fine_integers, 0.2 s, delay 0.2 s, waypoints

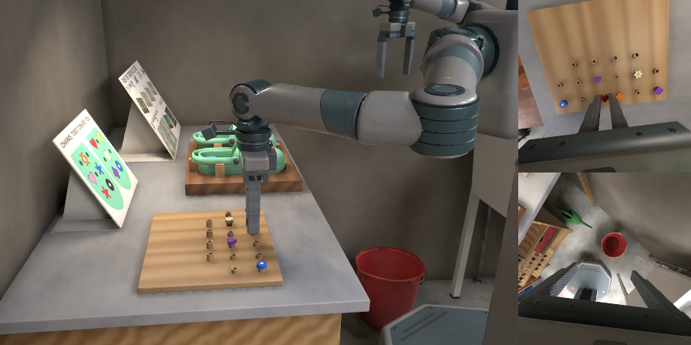R 507 -124 248, 0 0 -100, 0 -100 0, 128. L 159 732 56, 1 0 -100, 86 -51 1, 20. Base. Camera -581 1276 501, 75 -57 -34, -60 -80 0
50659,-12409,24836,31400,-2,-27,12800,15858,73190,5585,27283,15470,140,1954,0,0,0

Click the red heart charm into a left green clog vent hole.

50678,-12445,24831,31411,-4,-17,12800,21246,72388,8054,27386,15515,26,38,-5,18,-4
